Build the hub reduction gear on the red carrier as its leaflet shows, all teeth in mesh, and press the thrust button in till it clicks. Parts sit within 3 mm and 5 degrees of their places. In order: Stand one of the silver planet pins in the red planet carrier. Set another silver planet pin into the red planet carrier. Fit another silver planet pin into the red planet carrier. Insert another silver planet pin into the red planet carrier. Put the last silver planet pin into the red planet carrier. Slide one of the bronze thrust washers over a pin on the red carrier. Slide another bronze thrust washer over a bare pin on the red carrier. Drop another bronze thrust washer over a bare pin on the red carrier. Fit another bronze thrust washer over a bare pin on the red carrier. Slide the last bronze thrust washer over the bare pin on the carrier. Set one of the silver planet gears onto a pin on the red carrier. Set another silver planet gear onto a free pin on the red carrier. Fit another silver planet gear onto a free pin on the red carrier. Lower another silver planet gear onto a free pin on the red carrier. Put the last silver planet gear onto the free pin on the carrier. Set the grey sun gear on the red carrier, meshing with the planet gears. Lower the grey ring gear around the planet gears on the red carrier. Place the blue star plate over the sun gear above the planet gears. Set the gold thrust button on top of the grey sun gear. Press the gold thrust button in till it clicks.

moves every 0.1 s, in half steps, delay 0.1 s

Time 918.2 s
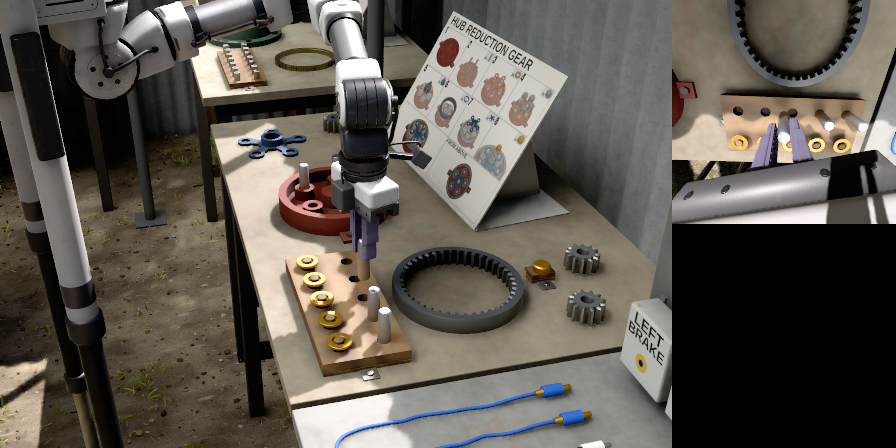C530 R507659509500600500549500413017e486585594

R506490618
R504496619
R504500619
R504500619
R507500620
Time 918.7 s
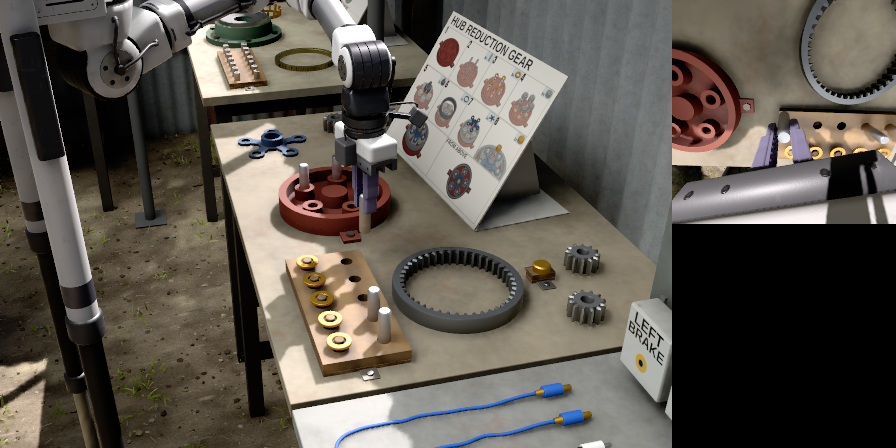C530 R508657539500600500549500413017e472583617

R506500618
R504500619
R504500619503500501500
R505500612
R505502601
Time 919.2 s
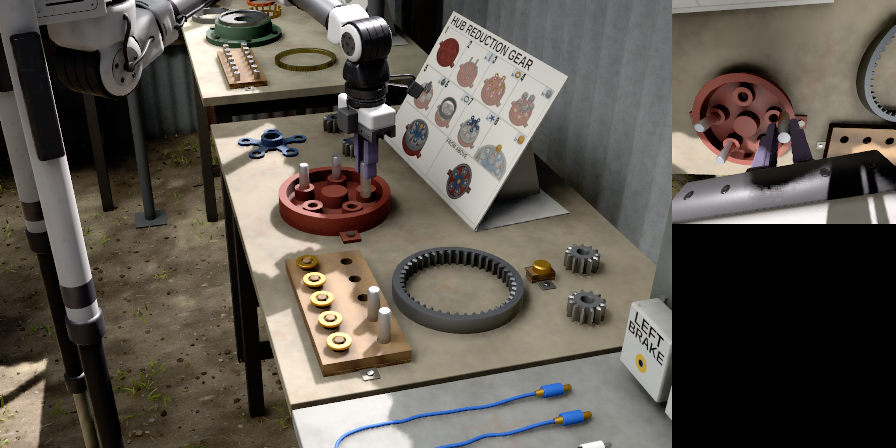C530 R509657569500600500549500413017e453584635

R504508582
R502512564
R502514538
R501514519
R500510506
